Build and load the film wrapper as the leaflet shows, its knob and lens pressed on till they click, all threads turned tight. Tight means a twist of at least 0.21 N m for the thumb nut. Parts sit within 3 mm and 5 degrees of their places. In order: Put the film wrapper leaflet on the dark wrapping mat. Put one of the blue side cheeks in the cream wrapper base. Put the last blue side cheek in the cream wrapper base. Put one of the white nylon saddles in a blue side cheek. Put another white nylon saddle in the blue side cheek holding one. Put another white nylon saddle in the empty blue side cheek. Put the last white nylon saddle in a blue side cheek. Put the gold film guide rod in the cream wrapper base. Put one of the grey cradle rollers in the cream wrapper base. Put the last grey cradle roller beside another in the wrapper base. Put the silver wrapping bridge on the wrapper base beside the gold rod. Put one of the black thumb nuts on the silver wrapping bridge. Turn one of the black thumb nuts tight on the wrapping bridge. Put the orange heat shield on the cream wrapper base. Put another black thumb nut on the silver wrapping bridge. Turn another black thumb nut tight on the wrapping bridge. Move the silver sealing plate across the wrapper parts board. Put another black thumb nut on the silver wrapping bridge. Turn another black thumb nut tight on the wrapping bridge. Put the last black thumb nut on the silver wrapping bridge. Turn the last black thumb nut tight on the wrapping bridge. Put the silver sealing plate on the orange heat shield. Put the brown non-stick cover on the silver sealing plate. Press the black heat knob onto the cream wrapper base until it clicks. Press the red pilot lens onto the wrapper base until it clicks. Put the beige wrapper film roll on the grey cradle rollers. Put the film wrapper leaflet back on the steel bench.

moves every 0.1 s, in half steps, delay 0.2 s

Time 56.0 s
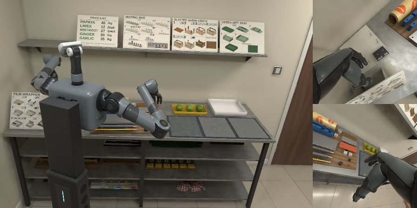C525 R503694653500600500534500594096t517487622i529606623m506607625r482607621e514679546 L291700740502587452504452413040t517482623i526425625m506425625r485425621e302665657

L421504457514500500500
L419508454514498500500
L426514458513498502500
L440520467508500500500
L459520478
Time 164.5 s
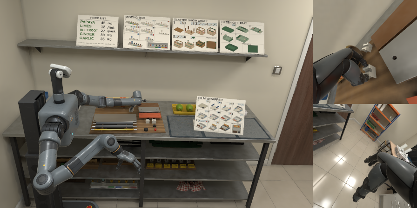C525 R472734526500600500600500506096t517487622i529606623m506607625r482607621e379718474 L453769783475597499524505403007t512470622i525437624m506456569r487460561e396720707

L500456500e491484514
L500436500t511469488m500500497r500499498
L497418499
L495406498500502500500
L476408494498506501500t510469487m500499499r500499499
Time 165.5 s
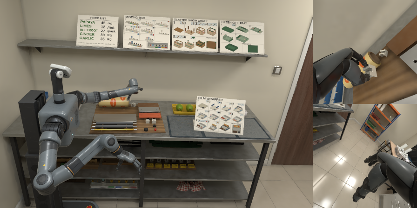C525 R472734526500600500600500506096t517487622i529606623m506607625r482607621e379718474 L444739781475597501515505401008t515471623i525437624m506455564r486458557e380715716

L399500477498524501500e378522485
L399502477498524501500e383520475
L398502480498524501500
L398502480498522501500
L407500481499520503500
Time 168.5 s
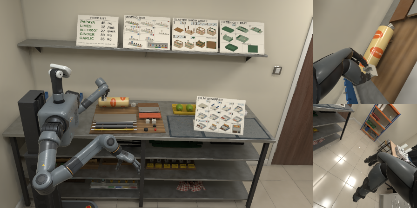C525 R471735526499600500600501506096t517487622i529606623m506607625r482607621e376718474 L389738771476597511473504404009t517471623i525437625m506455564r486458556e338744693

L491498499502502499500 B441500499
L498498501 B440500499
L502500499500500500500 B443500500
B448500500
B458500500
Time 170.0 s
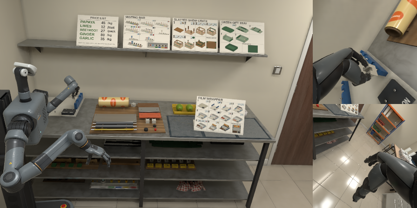C525 R429734539500600500598500518096t517487622i529606623m506607625r482607621e342718477 L317738773476597509484505401009t517471623i525437625m506455564r486458556e278744689

B500500573
R498498500 B500500568
B500500561
B500500551
B500500539
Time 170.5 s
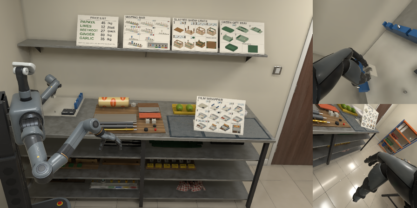C525 R438734577500600500590500543096t517487622i529606623m506607625r482607621e371718494 L268738772474597502511505401009t516471623i525437625m506455564r486458556e253744681

R500500496 L502498498 B500500524
R501500496 L504498501 B500500509
R501500496 L504498501
hold
hold
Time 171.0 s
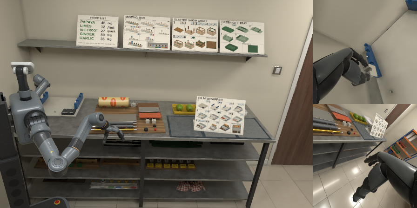C525 R439734595500600500584500554096t517487622i529606623m506607625r482607621e383718504 L246738767474597499524505403009t516471623i525437625m506455564r486458556e242744675

hold
hold
hold
Le479486495
Le457472492
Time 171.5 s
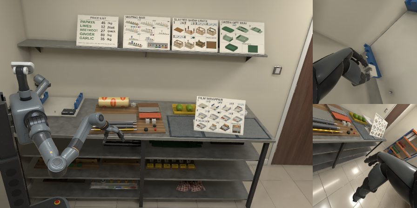C525 R439734594500600500584500554096t517487622i529606623m506607625r482607621e383718503 L247738768474597499523505403009t516471623i525437625m506455564r486458556e242744675

Lt509468487e449464491
Le459470492
hold
hold
L498500516
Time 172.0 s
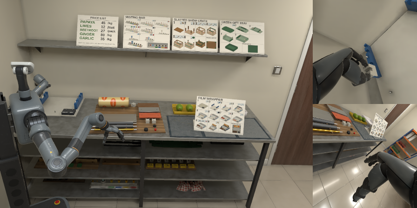C525 R439734594500600500584500554096t517487622i529606623m506607625r482607621e383718503 L246738767474597499523505403009t517471623i525437625m506455564r486458556e233738674

L491502535
L484502556500498500500
L479502574502496500500
L475502589e510468556
L473502599502498500500e513460563
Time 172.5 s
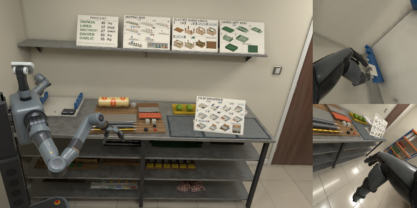C525 R439734594500600500584500554096t517487622i529606623m506607625r482607621e383718503 L244738777474597498524505403009t517471623i525437625m506455564r486458556e233736678

L471502603502496500500
L471504603504496501500
L473504603504496501500
L473504601504496501500
L474504595506496503500
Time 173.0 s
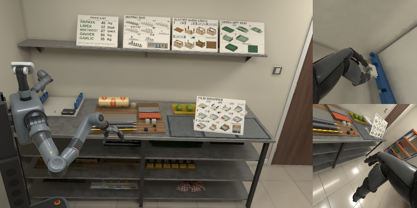C525 R439734594500600500584500554096t517487622i529606623m506607625r482607621e383718503 L237740804474597498528505404009t517471623i525437625m506455564r486458556e239725696

L479506590506494503500e556428563
L479518572506494501500e557434555
L481534548506494501500
L490542527504496501500
L496536512
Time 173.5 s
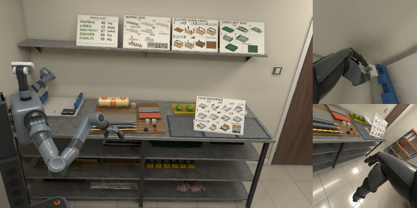C525 R439734594500600500584500554096t517487622i529606623m506607625r482607621e383718503 L231743826474597498533507406009t517471623i525437625m506455564r486458556e254708714

L499522504
L500510500
L500502500502500502500
L500500500
hold
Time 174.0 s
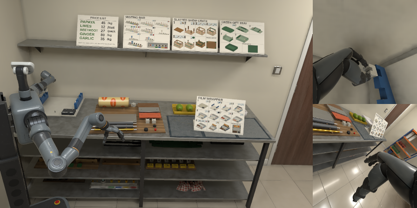C525 R439734594500600500584500554096t517487622i529606623m506607625r482607621e383718503 L230750829473596499534508406009t517471623i525437625m506455564r486458556e263705717

hold
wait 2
L500502500500504500500
L500506500498506500500
L500508502496508499500
L500508502496508499500
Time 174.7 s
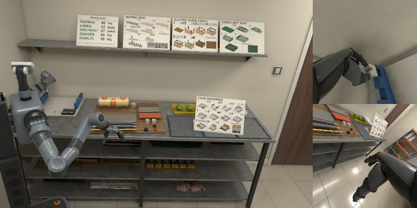C525 R439734594500600500584500554096t517487622i529606623m506607625r482607621e383718503 L231750829473596499532509406009t517471623i525437625m506455564r486458556e262706717

L500510500498506500500
L500512500498504500500
L498512500t506468487
L500510502
L500508500
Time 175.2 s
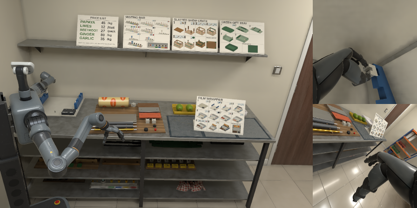C525 R439734594500600500584500554096t517487622i529606623m506607625r482607621e383718503 L231753829473596498527506404009t517471623i525437625m506455564r486458556e266704718

hold
hold
hold
L502506500
L500512500
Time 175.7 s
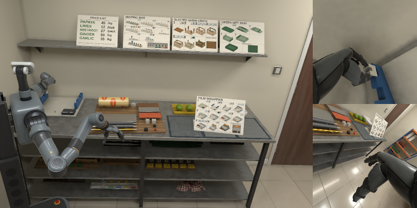C525 R439734594500600500584500554096t517487622i529606623m506607625r482607621e383718503 L231755829473596498527506404009t516471623i525437625m506455564r486458556e268703719

L500514500
Re500500500 L500512500e492502497
L500506500
hold
hold
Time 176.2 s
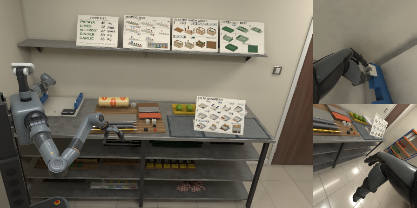C525 R439733594500600500584500554096t517487622i529606623m506607625r482607621e383719504 L231757829472596498527506404009t516471623i525437625m506455564r486458556e268704719

hold
Lt506476492i498524490
Lt502491498i499508498
Lt500501500i500499500
Lt500501500
Lt500501500i500498500
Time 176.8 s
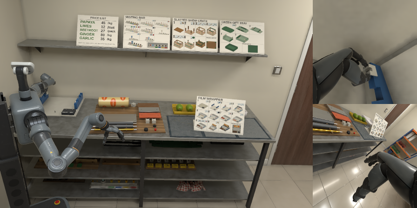C525 R439734594500600500584500554096t517487622i529606623m506607625r482607621e383718503 L231757829473596498527506404009t516472623i525437625m506455564r486458556e267703719

Lt500501500i500498500
Lt501505499i501494500m500500502r500501502
Lt501506500i501492500m500501505r500501505
Lt502506500i501491500m500502507r500501505
Lm500501507r500501506
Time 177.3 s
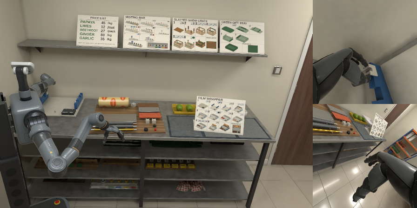C525 R439734594500600500584500554096t517487622i529606623m506607625r482607621e383718503 L231757829473596498527506404014t515475623i525434624m506455564r487458557e267703719

Lt501504501m500500506r500501505
Lt501500500m500499504r500501505
Lt501492499i500507499m500500501r500500502
Lt502484497i499516497m500500497r500500498
Lt502476494i498523494
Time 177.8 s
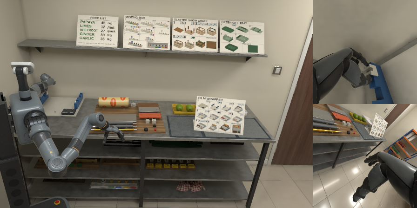C525 R439734594500600500584500554096t517487622i529606623m506607625r482607621e383718503 L231757829473596498527506404021t516479623i526425624m506456574r487460565e267703719

Li499517495m500500497r500500497
Lt501489498i499509498m500500497r500500497
L500492500t501497500i500500501m500500497r500500497e486504496
L500476500t501505501i501494501m500500497r500500497e467504491
L510458499i500495501r500499498
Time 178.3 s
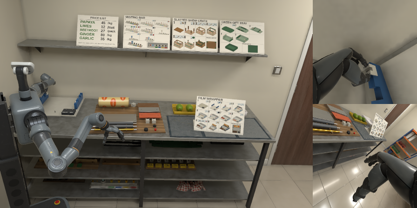C525 R439734594500600500584500554096t517487622i529606623m506607625r482607621e383718503 L231757829473596498527506404009t516471622i525434623m506456570r487460563e267703719

L531440494500502498500m500500502r500499501
L560448489501506496500t500505501m500500506r500500506
L587470482501508496500
L604492479499508494500m500500505r500501505
L608500479499508494500
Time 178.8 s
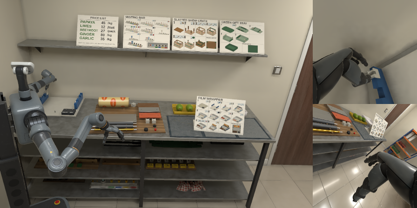C525 R439734594500600500584500554096t517487622i529606623m506607625r482607621e383718503 L237746828474597499526506403016t517476623i526429625m506456570r487459562e254704714

L608500477499508494500
L607500473497508493500
L606498469497508493500
L606500467499508492500e504512499
L602498462499510492500
